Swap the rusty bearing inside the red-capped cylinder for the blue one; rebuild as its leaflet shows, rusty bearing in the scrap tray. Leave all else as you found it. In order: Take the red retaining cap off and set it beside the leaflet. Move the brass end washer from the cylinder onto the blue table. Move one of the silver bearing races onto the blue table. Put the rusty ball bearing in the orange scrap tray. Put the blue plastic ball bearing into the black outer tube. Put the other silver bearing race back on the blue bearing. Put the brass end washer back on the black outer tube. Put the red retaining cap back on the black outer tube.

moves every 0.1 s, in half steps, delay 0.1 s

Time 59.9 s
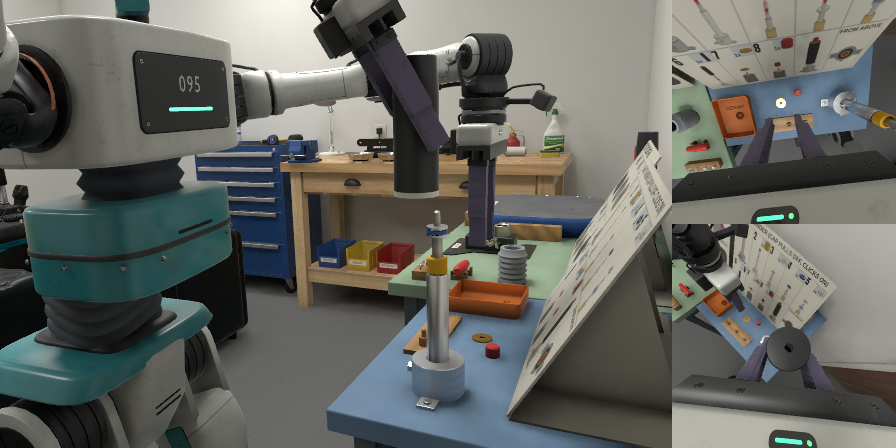C513 R523513403549587509519499402049e444449338 L549557451499600500456500410039e520490519

R525512542e532500534 L501608503
R514526525e522506519 L498596499
R508538512e518510509 L501578498
R503548503e514512503 L500554500
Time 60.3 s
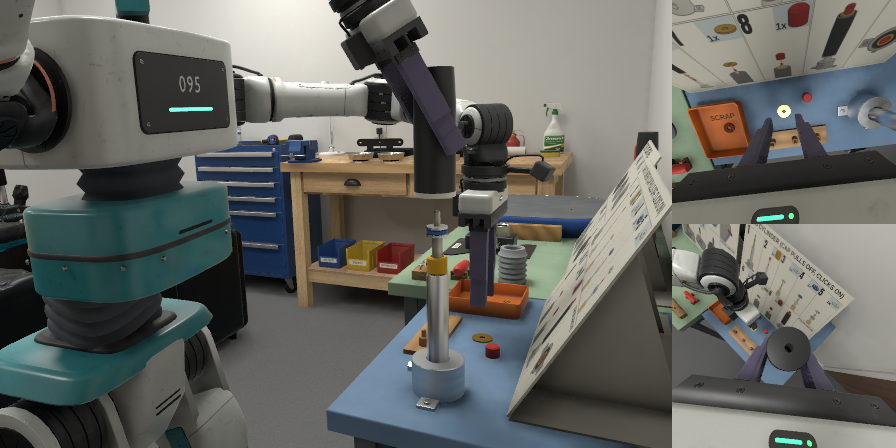C513 R529517414549587509519500402049e453449347 L550581452499600500455500410042e520500519

R500556500e513514501 L500530500
R498566499e517518500 L500512500
R497574501e523522502
R498582499e526526506 L500500500
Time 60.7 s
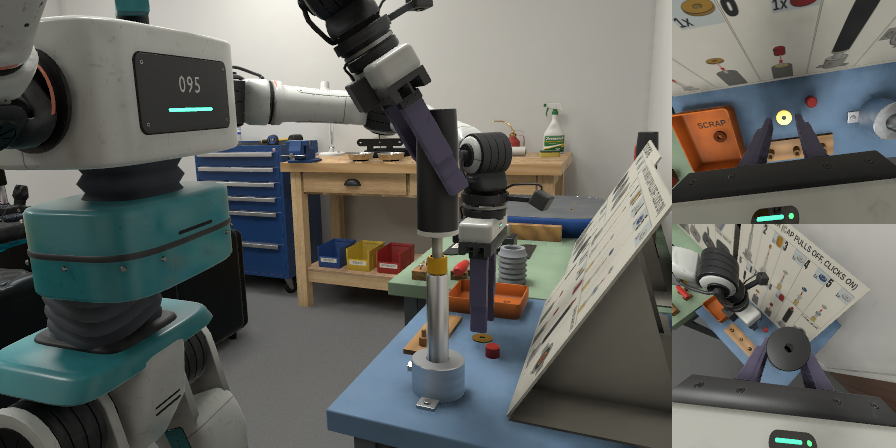C513 R530530414549586509519500402049e456452347 L550589452500600500455500410042e520504518

R498586499e526530506
R498582499e526532506
R498572499e525532508
R498552499e519526505
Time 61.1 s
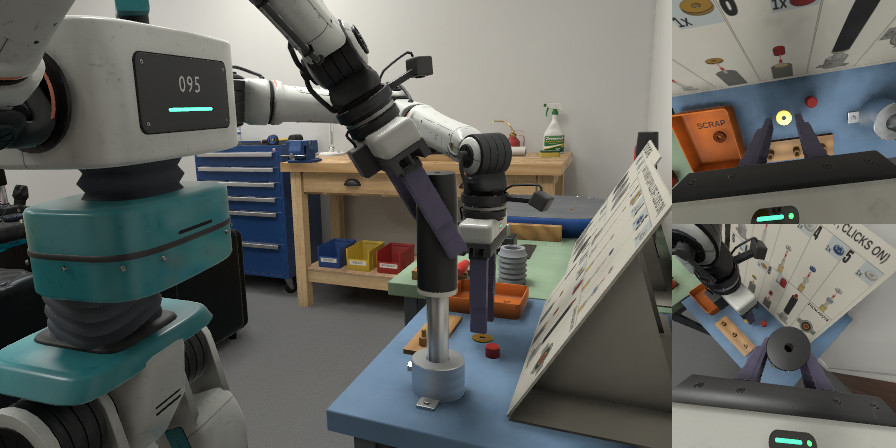C513 R530549414549587509519500402049e462459349 L550589452500600500455500410042e520504518

R498534499e513516505
R498524499
R500522500
R500522500
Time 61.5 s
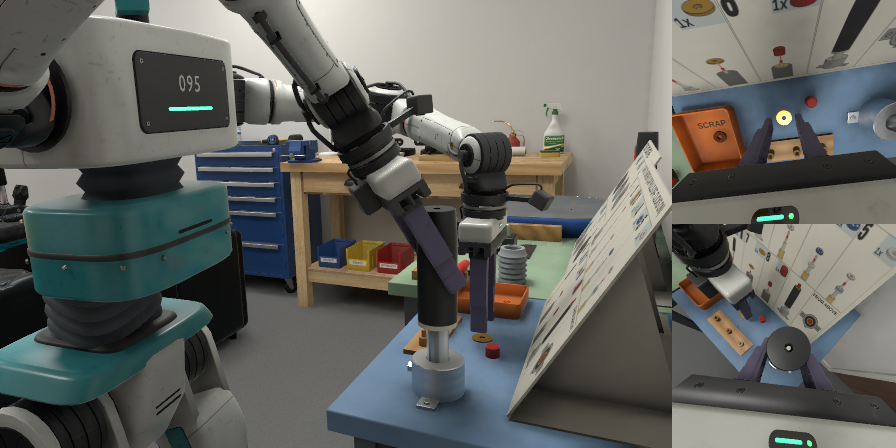C513 R530558414549587509519500402049e466463350 L550589452500600500456500410042e520504518

R500518500
R498510499
hold
hold
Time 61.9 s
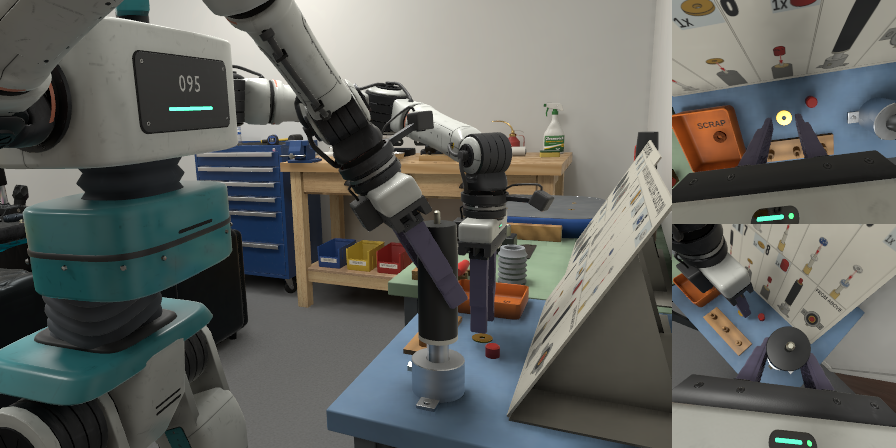C513 R530562414549586509519500402049e467466350 L550589452500600500456500410042e520504518

hold
R500502500500500500535 L500516500
L500530500
L500530500
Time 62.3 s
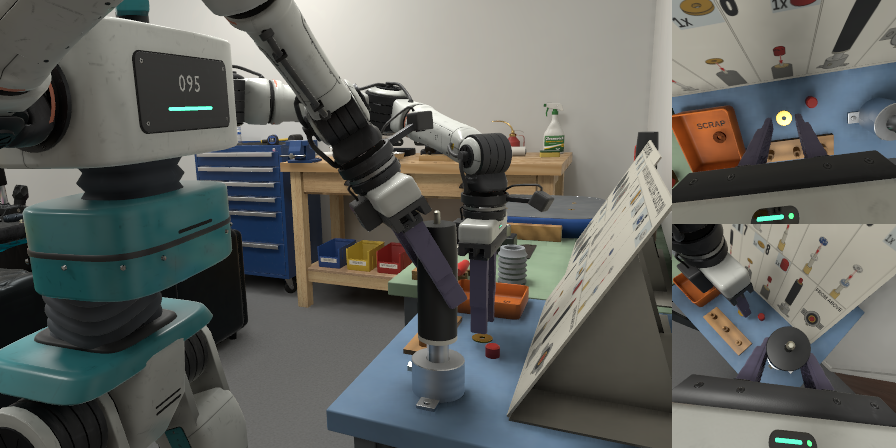C513 R530562414549587509519500402049e467466350 L550590452500600500456500410042e520505518

L500520500
hold
L498502499
hold
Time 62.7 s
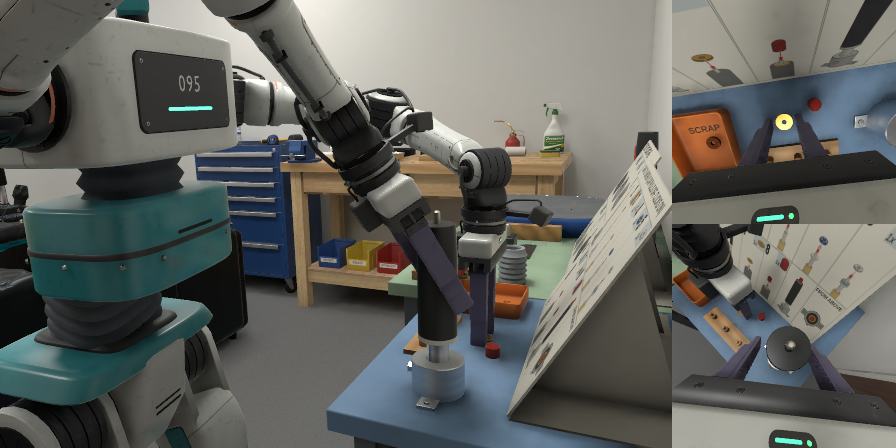C513 R530562414549587509519500402084e467466350 L550594452500600500456500410042e520507517

L498502499500500500460
L498502499500500500460
L498502499500500500460
hold
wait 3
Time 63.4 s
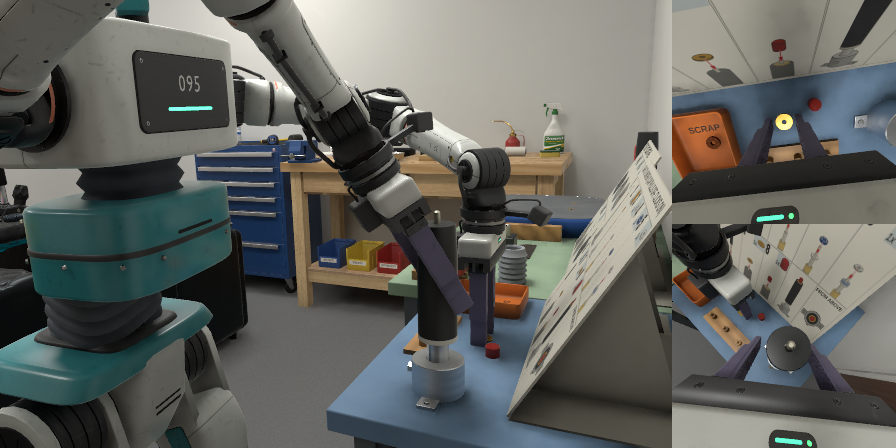C513 R530562414549587509519500402084e467466350 L550594452500600500456500410032e520507518

L502502501500500500490
L502502501500500500490
L502502501500500500490
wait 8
R480494496 L502478501
R458486492 L502452501
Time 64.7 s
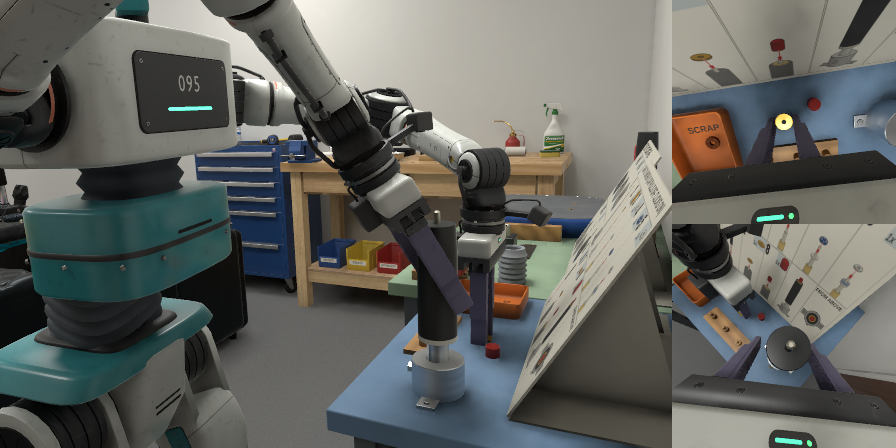C513 R530562414549587509519500402084e467466350 L550594452500600500456500410031e520507518

R446482490 L500422500
R446482490 L500404500
R454484491499500502500 L501394498
R462482492 L498394499
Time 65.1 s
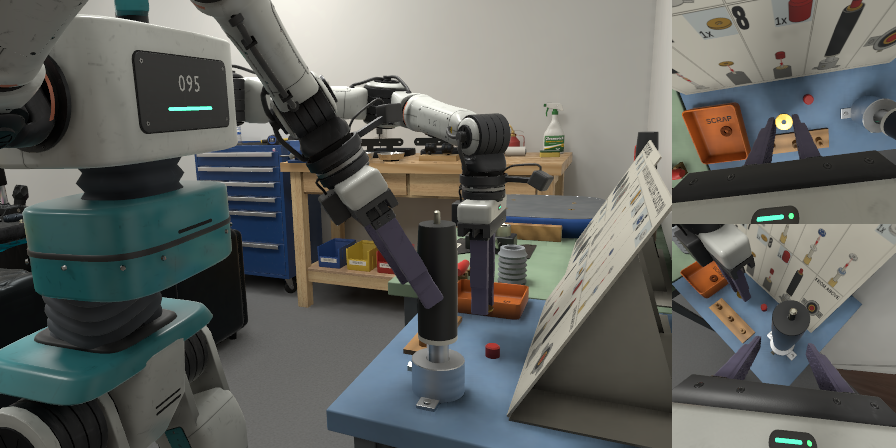C513 R519559412550586509519500402084e462462345 L550579452500600499456500410031e520500520

R453470484498498506500e462468481 L495394496
R439456470499496508500e440460468 L494394489
R439444453499496508500 L484398475
R447438437499496508500 L475404460
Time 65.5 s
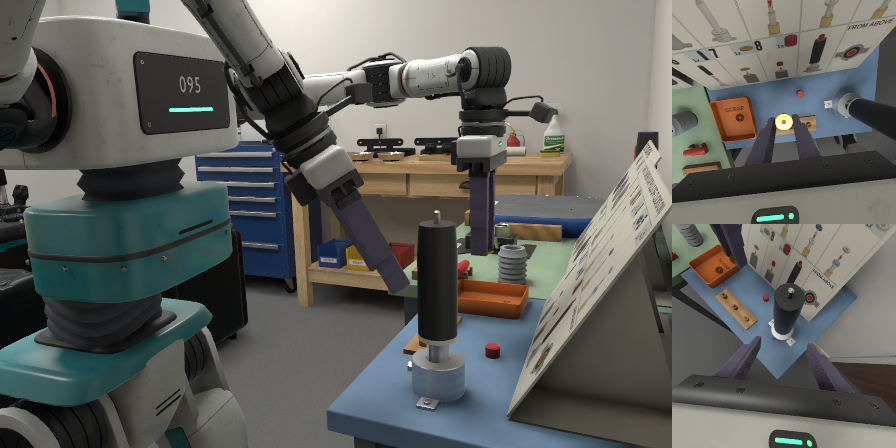C513 R508552408547588509520500402084e453456340 L549555451500600499455500410031e519490520

R455436429498496510500 L465418446
R460436426496496509500 L458432432
R462438427496496509500 L451448421
R465442430498496510500 L448462418500498500500e500468429
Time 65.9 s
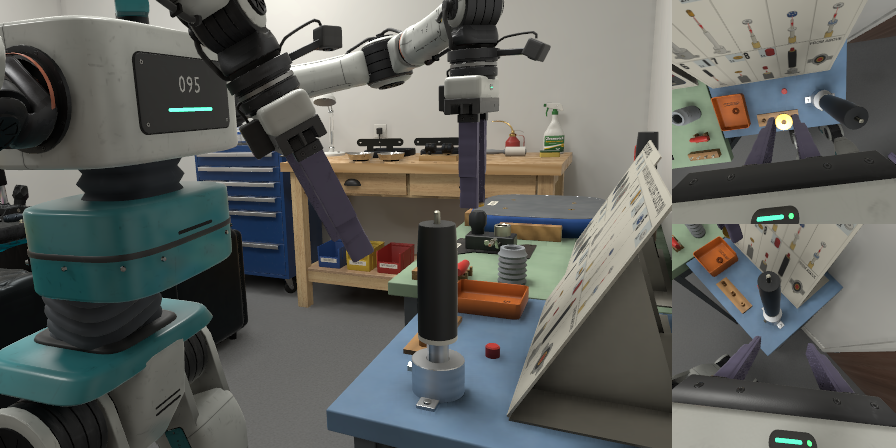C513 R498538393541591510523500403084e432454326 L542537439500600500455500410031e520482510

R474454445 L445472414e496474428
R484470464499498504500 L448478418e493478424
R492486482 L457490434
L471502452
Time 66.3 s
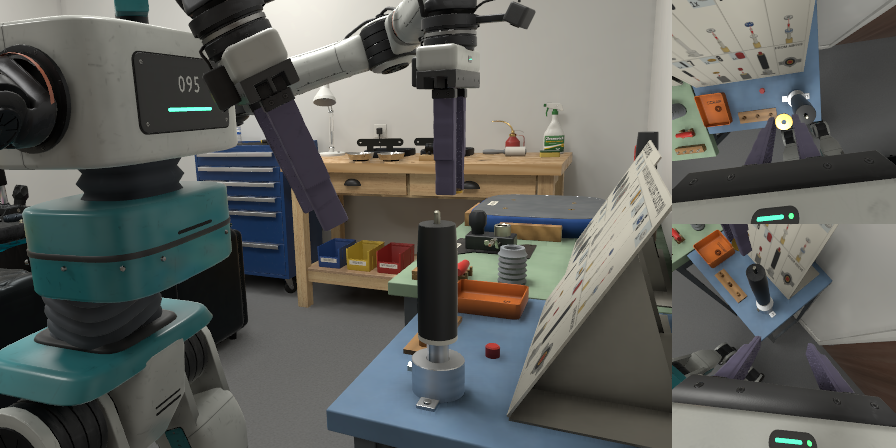C513 R492528381537592510526500403084e417458319 L530530421500600501456501410031e519476494

L484516470
L491526484
L496518494
L498506499
